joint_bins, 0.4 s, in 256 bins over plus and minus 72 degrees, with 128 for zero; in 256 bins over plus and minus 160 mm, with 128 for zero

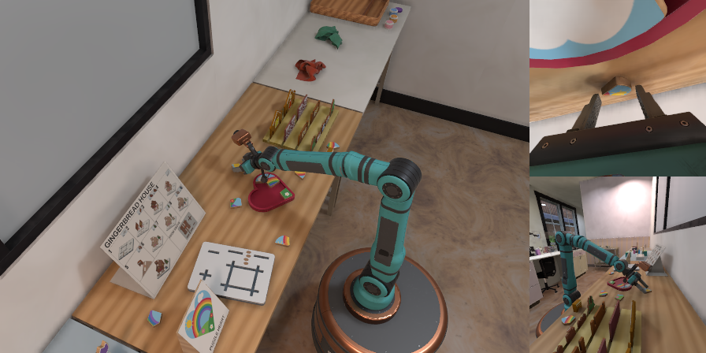R joints 27 1 115 -6 14 8, 718 -344 23, 66 -37 -65, 49 87 0, 61. Base. Camera 454 975 1453, 7 -66 -75, -99 -12 1

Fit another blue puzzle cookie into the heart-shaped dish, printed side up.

128 128 128 128 128 128 114 128 128 128
